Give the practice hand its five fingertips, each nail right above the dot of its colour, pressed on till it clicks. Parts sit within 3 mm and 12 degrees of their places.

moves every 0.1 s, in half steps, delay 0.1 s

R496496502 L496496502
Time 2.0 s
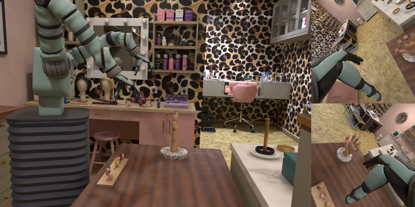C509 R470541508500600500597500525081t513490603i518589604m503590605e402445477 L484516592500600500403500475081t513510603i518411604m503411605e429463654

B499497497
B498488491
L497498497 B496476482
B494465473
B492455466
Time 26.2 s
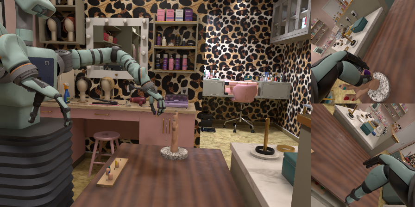C509 R431541406500600500599500488081t513490603i518589604m503590605e357445402 L505557538505600497417506555010t513472604i520450605m505450605e442490608

L581442540500530498500
L575454539500526500500
L555480529498518500500
L532504517498510498500
L514506510
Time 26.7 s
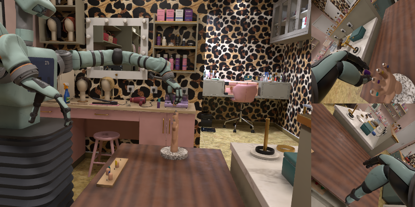C509 R432541406500600500599500488081t513490603i518589604m503590605e357445402 L525547547504600494432507573010t513472604i520450605m505450605e445493603

L502500504
hold
hold
hold
hold
hold
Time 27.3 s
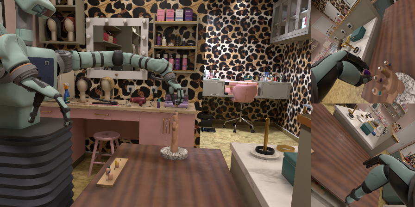C509 R431541406500600500599500488081t513490603i518589604m503590605e357445402 L526548548505600495432507573010t513472604i520450605m505450605e446495602

L498498498
hold
hold
hold
L496508502500510500500t500488496
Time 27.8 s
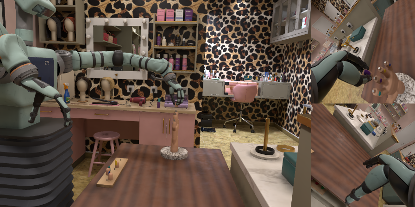C509 R431541406500600500599500488081t513490603i518589604m503590605e357445402 L526548547505600495432507573010t513472604i520450605m505450605e446495602

L496518502500516500500
L496514502500510500500
L498502502500504500500
hold
hold
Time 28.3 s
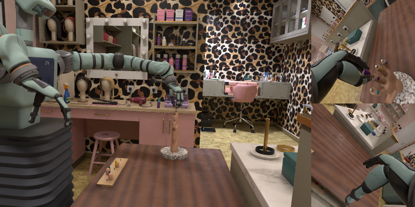C509 R432541406500600500599500488081t513490603i518589604m503590605e357445402 L526551548504600494439507579010t513472604i520450605m505449605e447499602

hold
hold
L498502500
L498506500
L496506500
L496504500
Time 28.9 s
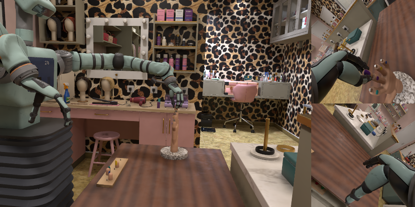C509 R432541406500600500599500488081t513490603i518589604m503590605e357445402 L526552548504600494439507579010t513472604i520450605m505450605e447499602

L498502500
hold
L498500500
hold
Lt500485495i499508497m500507498
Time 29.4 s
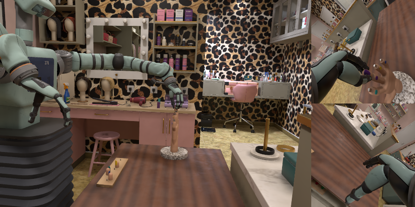C509 R431541406500600500599500488081t513490603i518589604m503590605e357445402 L526553547504600494439507579010t513473604i520450605m505450605e447500601

L498504502498500502500t502477490i498512495m500511495
L500508502496500504500t502475490
L500514500t503475489i497512495m499512494
L498518500
L498520500500500502500
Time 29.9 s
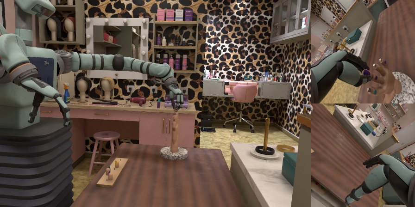C509 R431541406500600500599500488081t513490603i518589604m503590605e357445402 L526554548503600492438508578009t512472604i520451605m506449605e447501601

hold
L500502500
L498494500
L498492500
hold
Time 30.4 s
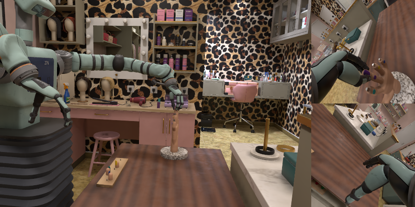C509 R432541406500600500599500488081t513490603i518589604m503590605e357445402 L526555548502600493438507579009t512472604i520451605m505449605e448502601

hold
L498496500t503481493i498509497m499509496
Lt501493498i499503499m500503499
L498498500t500501500i500499500m500499500
Lt500501500
Lt500502500i500498500m500498500
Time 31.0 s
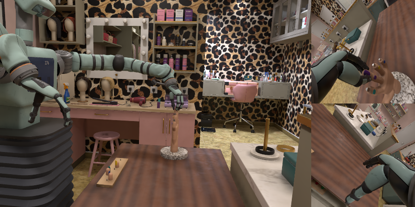C509 R431541406500600500599500488081t513490603i518589604m503590605e357445402 L526555548502600493438507578015t512475604i520448605m505447605e447501601

Lt500502500i500498500m500498500
Lt500505500i500494500m500494500
Lt501508500i500492500m500493500
Lt501506500m500494500
hold
L498492500i500498500
L496466500m500499500
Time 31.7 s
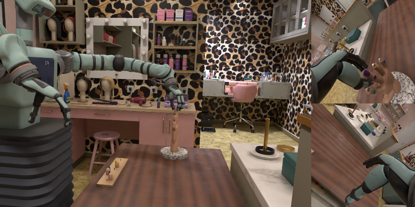C509 R431541406500600500599500488081t513490603i518589604m503590605e357445402 L526555548502600493438507578029t513482604i520440605m505440605e447501601

L490444494500504500500e496468502
L465464467500512500500
L439494437500522500500
L427516427500528500500
L427528427500532500500
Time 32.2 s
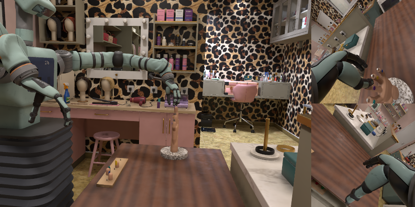C509 R431541406500600500599500488081t513490603i518589604m503590605e357445402 L519548540501600493446507584030t513482604i520439605m505439605e446496602

L427534429500534500500
L427538427500536500500e510518484
L429538427500540500500
L429538429500542500500
L427540429498542500500
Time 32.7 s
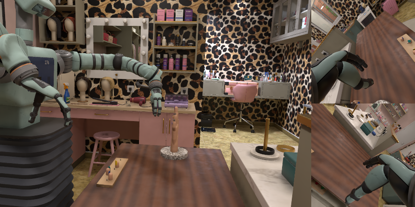C509 R432541406500600500599500488081t513490603i518589604m503590605e357445402 L499558520500600493476506597030t513482604i520439605m505439605e448501599

L429540429498540500500
L429542431500540500500
L431542431500540500500e517534450
L431544431498540498500e517534444
L431546433498538498500
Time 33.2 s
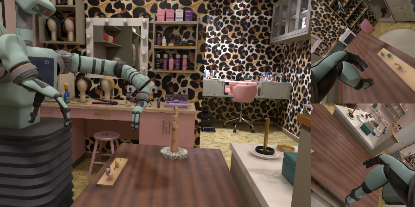C509 R431541406500600500599500488081t513490603i518589604m503590605e357445402 L479570501498600494516507599030t513482604i520439605m505439605e452511588

L433548435500536500500
L435552437500534500500
L441560443500530500500
L449562451498524498500
L465556469498516498500
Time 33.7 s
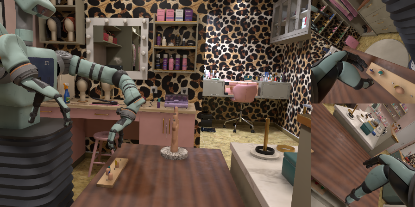C509 R431541406500600500599500488081t513490603i518589604m503590605e357445403 L461586483496600495548507587030t513482604i520439605m505439605e454524570

L482544488500510498500
L492524498
hold
hold
hold
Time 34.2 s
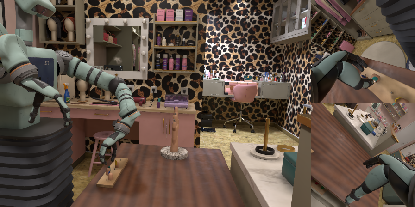C509 R431541406500600500599500488081t513490603i518589604m503590605e357445403 L456596478496600494556507583030t513482604i520439605m505439605e451531564

hold
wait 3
L498520502
L498540500
L498540500500498500500e490522486
L496530500
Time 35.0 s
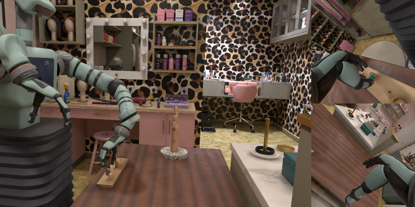C509 R431541406500600500599500488081t513490603i518589604m503590605e357445403 L456602478496600494555507583030t513482604i520439605m505439605e450535562

L498514502
L498502502
hold
hold
L498500502t500495500i500504500m500505500
L498502502
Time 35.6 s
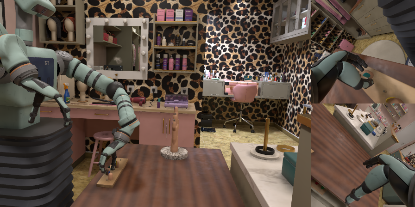C509 R431541406500600500599500488081t513490603i518589604m503590605e357445402 L456605478496600494555507583030t513482604i520439605m505439605e449536561

Li500504500m500505500
Lt500496500i500505500m500505500
Lt500497500m500505500
Lt500497500i500505500m500505500
Lt500497500i500505500m500505500
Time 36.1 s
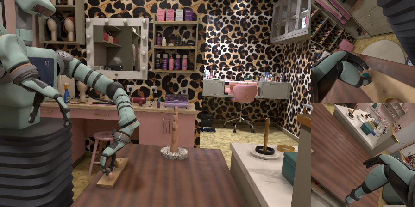C509 R431541406500600500599500488081t513490603i518589604m503590605e357445402 L456606478496600494555507583016t513476604i520446605m505448605e449537561

Lt500496500i500505500m500505500
Lt500501500m500501500
Lt500495499i499502499m500502499
L498494502t501490497i499503499m500504498
L502468506500496500500t501485495i499505498m500505497
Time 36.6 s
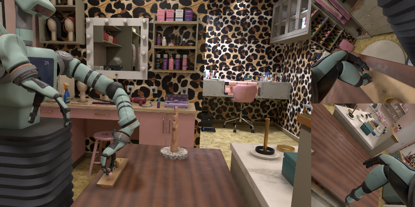C509 R431541406500600500599500488081t513490603i518589604m503590605e357445402 L456605478496600495555507583012t513475604i520450605m505451605e449537561

L508440514500492500500
L525428534498480500500t501487496i499507498m500507497
L543426553498466500500
L553428565500458502500e509436574
L557432567500454502500
